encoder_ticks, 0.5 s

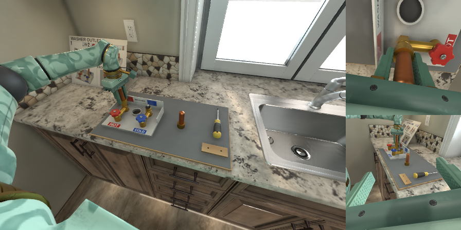R joints 3 40 40 125 -83 100 -90, 340 -293 266, 30 95 -7, 91 -27 31, 110. L joints 99 63 -94 80 -123 107 -106, 514 447 96, 0 0 -100, -100 0 0, 33. Torso joints 344. Base. Camera 140 31 471, 67 27 -69, 38 -93 0
2084,2503,2501,3466,1107,3191,1019,110,3169,2760,981,2960,650,3264,837,33,344,0,0,2048

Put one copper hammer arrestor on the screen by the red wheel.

2084,2503,2500,3465,1107,3190,1019,110,3197,2755,941,2952,676,3245,434,23,344,0,0,2048
